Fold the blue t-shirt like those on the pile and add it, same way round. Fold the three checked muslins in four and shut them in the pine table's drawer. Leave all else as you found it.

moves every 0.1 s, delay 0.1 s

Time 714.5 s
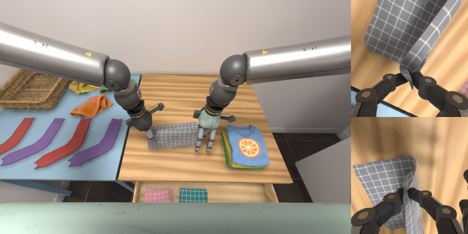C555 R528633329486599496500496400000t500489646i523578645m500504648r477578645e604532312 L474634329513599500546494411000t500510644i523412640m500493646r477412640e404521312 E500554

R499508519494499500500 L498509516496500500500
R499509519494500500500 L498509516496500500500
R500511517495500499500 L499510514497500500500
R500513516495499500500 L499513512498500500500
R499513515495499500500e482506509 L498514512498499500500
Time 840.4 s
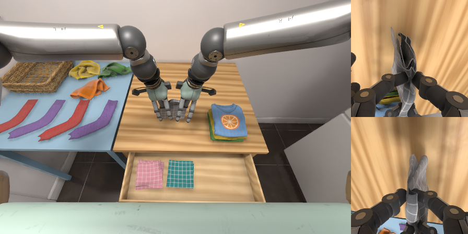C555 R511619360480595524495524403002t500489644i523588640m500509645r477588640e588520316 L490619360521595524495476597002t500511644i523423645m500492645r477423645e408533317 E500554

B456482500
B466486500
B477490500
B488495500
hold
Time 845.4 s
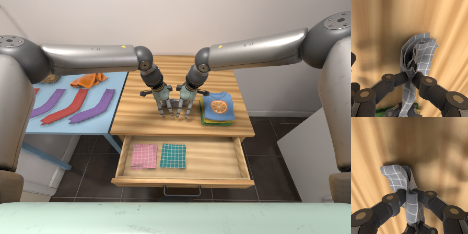C555 R511640379480594527494527404002t500489644i523588640m500509645r477588640e579535322 L491640378520594528495473596002t500511644i523423645m500492645r477423645e417545322 E500554

R500507477496499500500 L500507476496501500500
R500507476496499500500 L500507476495501500500
R500507476495499500500 L500507476495501500500
R500507477495499500500e502501500 L500507477495501500500
R500507476495499500500e502501500 L500507476495501500500
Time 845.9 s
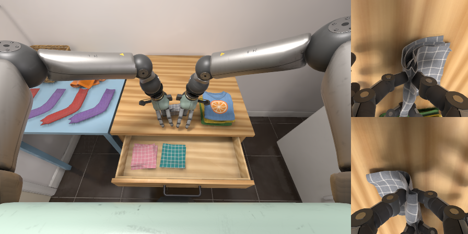C555 R511645366480596519496519402002t500489644i523588640m500509645r477588640e582537322 L491645365521596519496481598002t500511644i523423645m500492645r477423645e414548321 E500554

R500506477495499500500e502503500 L500506478495501500500
R501503486e501503500 L500503486
L500500495
hold
hold
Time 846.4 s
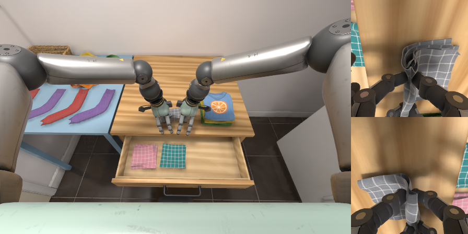C555 R511647359479597514497514401002t500489644i523588640m500509645r477588640e584538322 L491647358521597514497486599002t500511644i523423645m500492645r477423645e413549321 E500554

R500500499
hold
R500499499
hold
R500499498 L500499498
R500500492 L500500493
R500500486 L500501487
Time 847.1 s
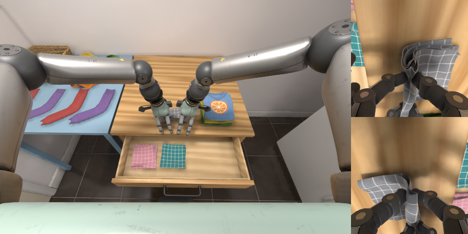C555 R511647359479597514497514401002t500489644i523588640m500509645r477588640e584538321 L491647358521597514497486599002t500511644i523423645m500492645r477423645e413549321 E500554

R500500484 L500501484
R500501484 L500501483
R500501484 L500501484
R500501484 L500501484500499501500
R500501484 L500501484
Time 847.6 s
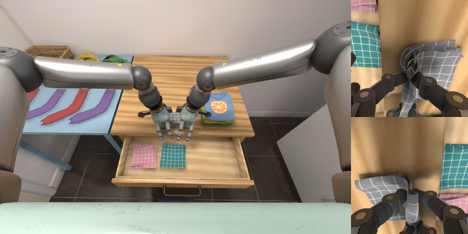C555 R511648351480597514497514401002t500489644i523588640m500509645r477588640e586538321 L491648350521597514497486599002t500511644i523423645m500492645r477423645e410550320 E500554

R500502484 L501502484
R500502484 L500502484
R500503484 L500502484
R500503484e501500500 L500503484
R500503484e500499500 L500503485
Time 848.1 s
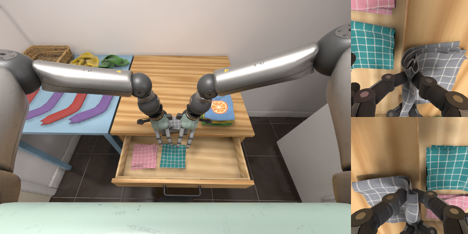C555 R511650342479597514497514401002t500489644i523588640m500509645r477588640e587539321 L491650342520597514497486599002t500511644i523423645m500492645r477423645e409551319 E500554

R500503485 L500504485e501501500
R500505485499500500500 L500505485
R500507486 L501507486499501500500
R500508487 L500509487
R500509488499500500500 L500509488
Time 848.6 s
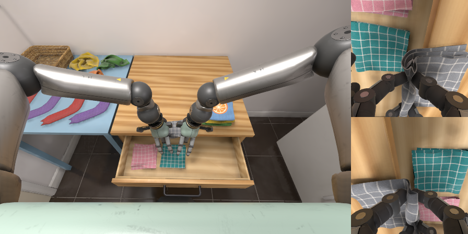C555 R511653335479597513497513401002t500489644i523588640m500509645r477588640e587540321 L491653334520597513497487599002t500511644i523423645m500492645r477423645e409553319 E500554

R500509487 L500509487499500500500
R500509487 L500509487
R500510488499500500500 L500509489499500500500
R500511490 L500511490
R500511491499499500500 L500512490499500500500
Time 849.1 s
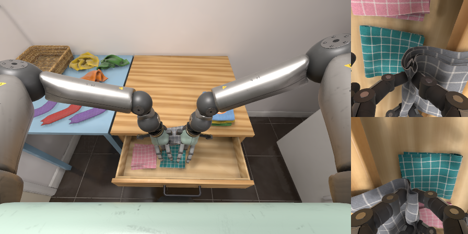C555 R511658328479597512497511401002t500489644i523588640m500509645r477588640e586545322 L491658328520597512498488599002t500511644i523423645m500492645r477423645e409557319 E500554

R500512491498499500500 L500512491498501500500
R500512491 L500512491498501500500
R500511491498500500500 L500511490498500500500
R500512490498500500500 L500511490498500500500
R500512490498499500500 L500511490498501500500
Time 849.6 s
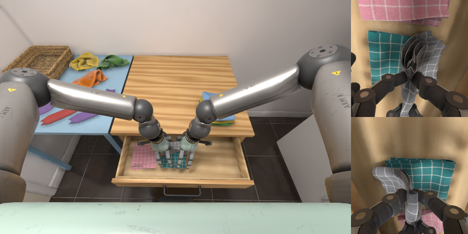C555 R511665324479597509498509400002t500489644i523588640m500509645r477588640e585550322 L491665324520598509498491600002t500511644i523423645m500492645r477423645e410562319 E500554

R501511489497499500500 L500511490498501500500
R501510490 L500511490497500500500
R500509490498500501500 L500509489
R500505493 L500505493e501500501
R500501497 Le501498501
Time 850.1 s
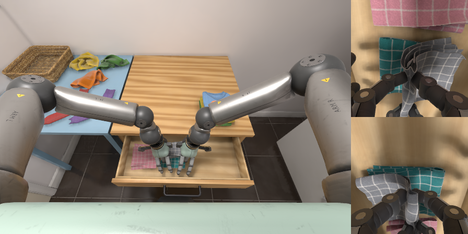C555 R511672318479598504499504400002t500489644i523588640m500509645r477588640e585556322 L491672318520598504499496600002t500511644i523423645m500491645r477423645e410567318 E500554

Re501504499
hold
hold
hold
R501500498499500499500 L500500498499501499500
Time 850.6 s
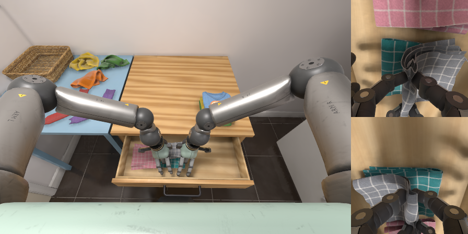C555 R511672318479598504499503400002t500489644i523588640m500509645r477588640e586557322 L491673318520598504499496600002t500511644i523423645m500491645r477423645e411567318 E500554

R501502498 L500501497498501499500
R500502498499499500500 L500501497
R500502497 L500501497499500500500
R501501498
hold
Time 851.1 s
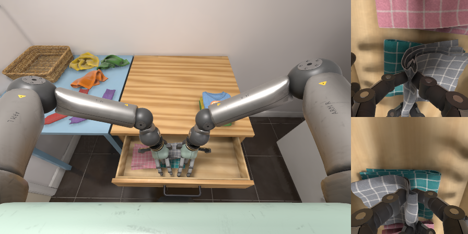C555 R511674317479598502500502400002t500489644i523588640m500509645r477588640e585558322 L491673317521598502500498600002t500511644i523423645m500491645r477423645e410567318 E500554

hold
L500500499
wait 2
Lt500505501m500496501
Lm500497500
Lm500494502
Lt500503500m500494502
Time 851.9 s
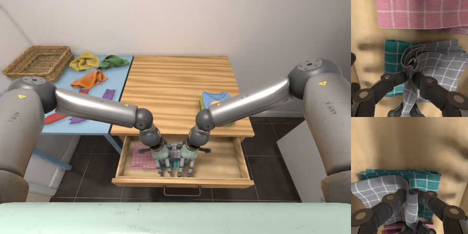C555 R511674317479598502500502400002t500489644i523588640m500509646r477588640e586558322 L491674317521598501500499600004t500512645i523423645m500490645r477423645e410568318 E500554

Lm500494502
Lm500494502
Lm500495501
Lm500495501
Lm500496500
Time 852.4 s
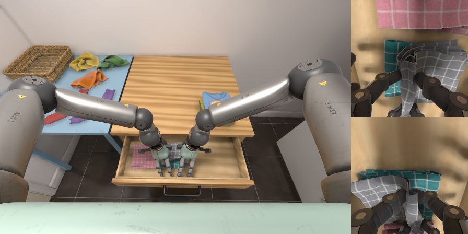C555 R511674317479598502500502400002t500489644i523588640m500509646r477588640e586558322 L491674317521598501500499600017t500516645i523423645m500481648r477423645e410568318 E500554

Lm500496500
Lm500496500
Lm500495500
Rt500495501m500503500 Lm500495500
Lm500495500
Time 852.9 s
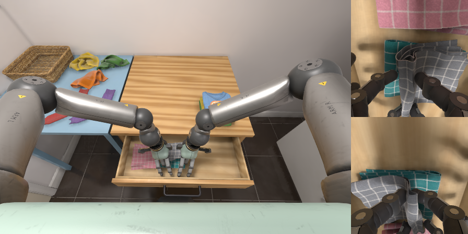C555 R511674317479598502500502400002t500489644i523588640m500509646r477588640e586558322 L491674317521598501500499600023t500516645i523423645m500475648r477423645e410568318 E500554

Rm500506502 Lm500495500
Rm500506502 Lm500495500
Rm500506502 Lm500495500
Rt500499500m500505501 Lm500495500
Rm500505501 Lm500495500
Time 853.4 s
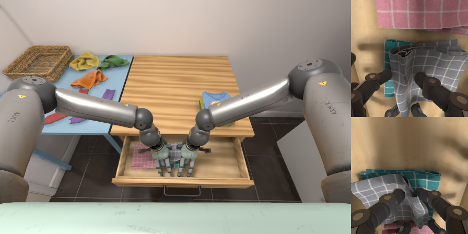C555 R511674317479598502500502400013t500485645i523588640m500515647r477588640e586558322 L491674317521598501500499600030t500516645i523423645m500468648r477423645e410568318 E500554

Rm500505501 Lm500495500
Rm500505501 Lm500495500
Rm500505501 Lm500495500
Rm500504500 Lm500495500
Rm500504500 Lm500496500
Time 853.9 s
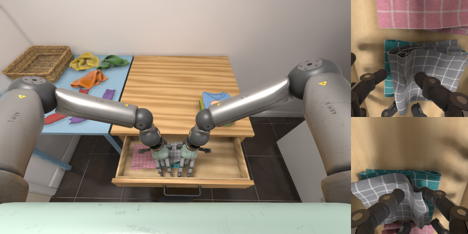C555 R511674317479598502500502400020t500484645i523588640m500522649r477588640e586558322 L491674317521598501500499600037t500516645i523423645m500461648r477423645e410568318 E500554

Rm500504500 Lm500496499
Rm500504500 Lm500496499
Rm500504500 Lm500496499
Rm500504500 Lm500496499
Rm500504500 Lm500495499
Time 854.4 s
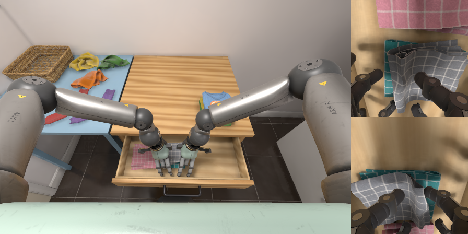C555 R511674317479598502500502400026t500484645i523588640m500528649r477588640e586558322 L491674317521598501500499600043t500516645i523423645m500455648r477423645e410568318 E500554

Rm500504500 Lm500495499
Rm500504500
Rm500504500
Rm500504500
Rm500504500
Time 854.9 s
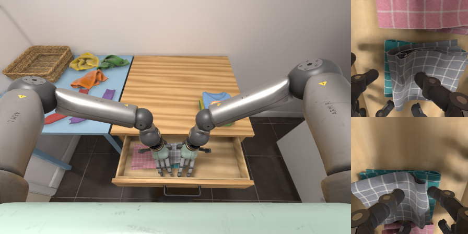C555 R511674317479598502500502400032t500484645i523588640m500533649r477588640e586558322 L491674317521598501500499600049t500516645i523423645m500450646r477423645e410568318 E500554

Rm500504500
Rm500504500
Rm500504500
Rm500504500
Rm500504499
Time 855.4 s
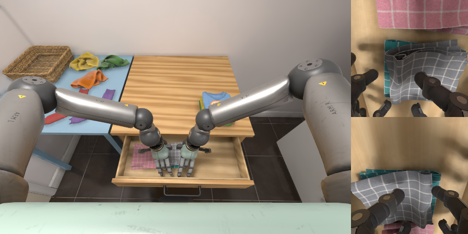C555 R511674317479598502500502400037t500484645i523588640m500539649r477588640e586558322 L491674317521598501500499600049t500516645i523423645m500450646r477423645e410568318 E500554

hold
Rm500503499
Rm500506500
Rm500506500
Rm500506500
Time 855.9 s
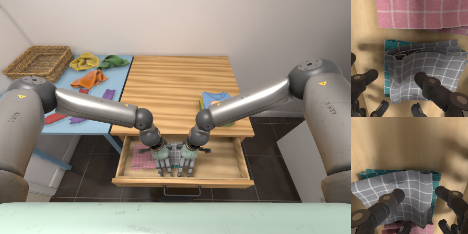C555 R511674317479598502500502400042t500484645i523588640m500544648r477588640e586558322 L491674317521598501500499600049t500516645i523423645m500450646r477423645e410568318 E500554

Rm500506500
Rm500506500
Rm500506499
Rm500506499
Rm500506499
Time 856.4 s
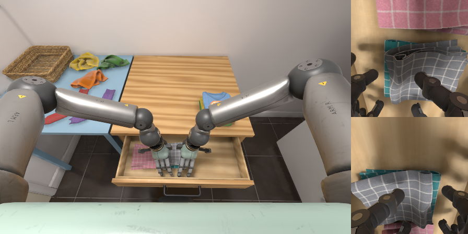C555 R511674317479598502500502400051t500484645i523588640m500553648r477588640e586558322 L491674317521598501500499600049t500516645i523423645m500450646r477423645e410568318 E500554

Rm500506499
Rm500505499
Rm500504499
Rm500503500
hold
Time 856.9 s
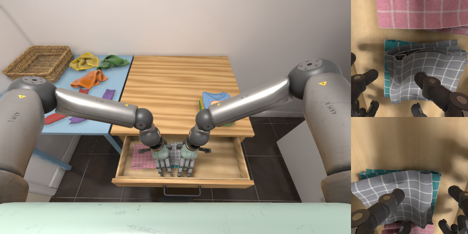C555 R511674317479598502500502400059t500484645i523588640m500561646r477588640e586558322 L491674317521598501500499600049t500516645i523423645m500450646r477423645e410568318 E500554

R500494499m500502500 L500494500
R500483500m500502500 L500483500
R500474500m500502500 L499474501
R502472500m500502500 L497472501
R505473501m500502500 L495473500
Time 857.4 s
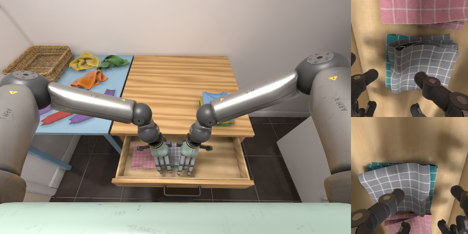C555 R511667317479598502500502400062t500484645i523588640m500564647r477588640e587554321 L490667317521598502500498600049t500516645i523423645m500449646r477423645e409564318 E500554

R509474501m500502500 L492474501
R510475501m500502500e511480495 L490475502
R511475501m500502500e512479494 L489475502e488480496
R513477501500500499500m500502500 L486476500
R517483500m500502500 L482481500499501501500
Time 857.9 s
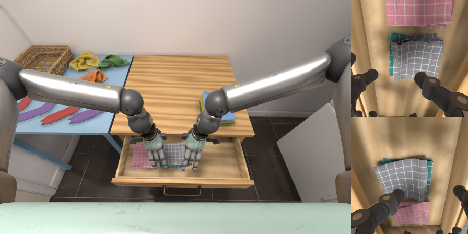C555 R517651318479598502500502400066t500484645i523588640m500568646r477588640e593542319 L485651318521598502500498600049t500516645i523423645m500449646r477423645e403554316 E500554

R520488498501500498500m500503500 L479485500499501502500
R521490498502500497500 L478485501500500503500
R522491498502501497500m500503499 L477486500500500503500
R522491498501501498500m500503499 L476486500500500502500
R522491497501500498500m500503499 L476486500500500502500
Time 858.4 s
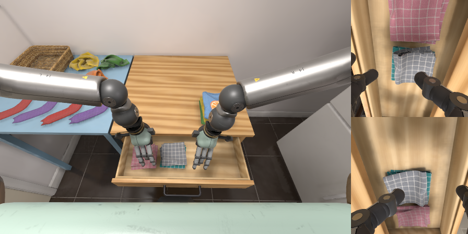C555 R528645318483598504499504400070t500484645i523588640m500572646r477588640e602536314 L473643319517598501501499600049t500516645i523423645m500449646r477423645e394546311 E500554

R522491498502500497500e512490490 L477486500499500503500
R521491498502500497500m500502500e515492489 L477486500499500503500
R522491498501500498500e519501486 L476486500500500503500
R522491498501501498500m500502500e521504485 L476486500500500503500
R522491497502501497500m500503499e516500487 L477486500
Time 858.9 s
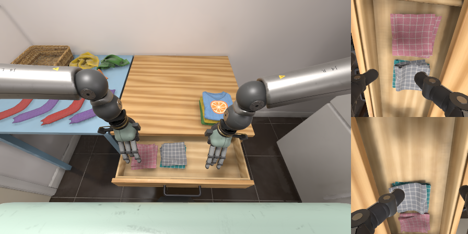C555 R540641317487599507499507400073t500484645i523588640m500575645r477588640e612533307 L460636319513599500501500600049t500516645i523423645m500449646r477423645e384541303 E500554

R517492498m500503499 L481489500500500502500
R508496499m500503499 L491495500
Rm500503499
Rm500503499 L500500500
R500499499m500503499 L500499499
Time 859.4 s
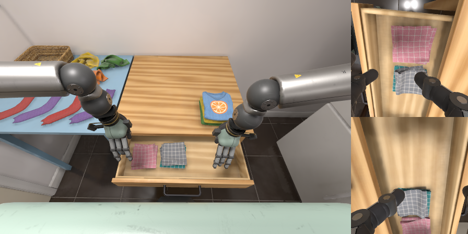C555 R546639317490599509499508400077t500484645i523588640m500580644r477588640e618533302 L453632320511599500501500600049t500516645i523423645m500449646r477423645e379539298 E500554

L500499498 B497500500
L500499498500500500500 B487502500
B473504500
B460506500
B450508500
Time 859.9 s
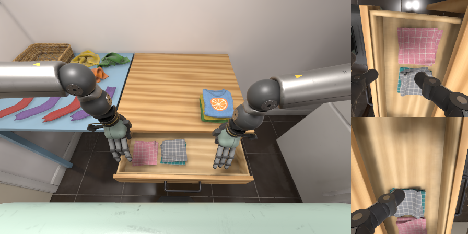C555 R546639315490599508499508400080t500484645i523588640m500582643r477588640e618533302 L453632318511599499501501600049t500516645i523423645m500449646r477423645e379538298 E500554

B444509500
B443508500
B448507500
B457506500
B468505500
